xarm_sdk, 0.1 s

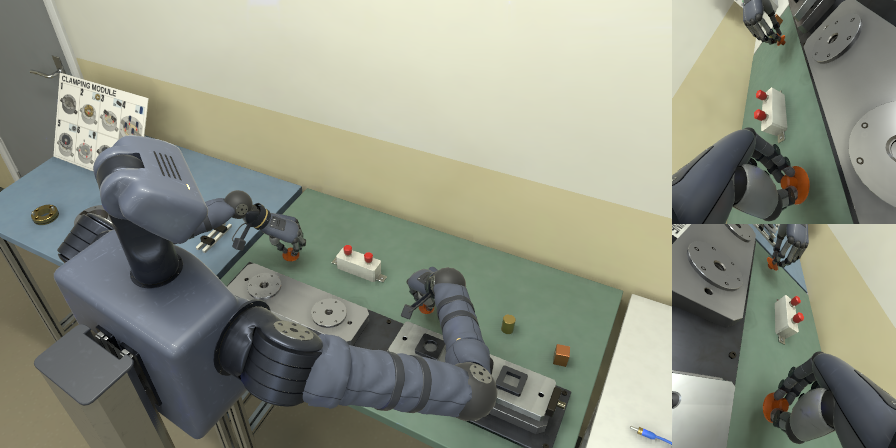R 595 -180 919, 24 -6 -97, 38 92 3, 10, tips 15 34 124, 21 57 125, 4 59 125, -12 53 122, -28 55 109. L 564 229 910, 25 12 -96, -45 89 -1, 10, tips 14 -32 124, 21 -56 126, 3 -58 125, -12 -51 122, -28 -53 109. Camera -287 -642 2078, 58 47 -67, 59 -80 -6
right.set_servo_cartesian([595.0, -180.4, 919.0, 178.1, 14.0, 157.1])
right.set_gripper_position(85)
right.move_thumb(14.7, 33.8, 124.0)
right.move_index(21.0, 57.4, 125.0)
right.move_middle(3.8, 59.3, 125.3)
right.move_ring(-12.4, 53.0, 121.9)
right.move_little(-28.0, 55.3, 109.0)
left.set_servo_cartesian([563.7, 228.9, 910.0, -179.6, 15.8, -153.2])
left.set_gripper_position(89)
left.move_thumb(14.2, -31.8, 124.2)
left.move_index(21.4, -56.2, 125.7)
left.move_middle(3.4, -57.6, 125.4)
left.move_ring(-12.4, -50.9, 121.8)
left.move_little(-28.0, -53.2, 109.0)

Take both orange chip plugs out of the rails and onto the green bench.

right.set_servo_cartesian([606.8, -196.8, 908.1, 178.1, 13.9, 156.5])
right.set_gripper_position(0)
right.move_thumb(14.7, 42.7, 121.1)
right.move_index(20.7, 52.9, 123.4)
right.move_middle(4.5, 55.4, 123.5)
right.move_ring(-12.4, 52.7, 121.8)
right.move_little(-27.8, 54.7, 109.0)
left.set_servo_cartesian([568.8, 229.6, 899.0, -179.6, 16.0, -153.1])
left.set_gripper_position(0)
left.move_thumb(14.5, -40.9, 121.7)
left.move_index(20.4, -51.2, 123.4)
left.move_middle(3.8, -53.6, 123.6)
left.move_little(-27.9, -53.1, 109.0)
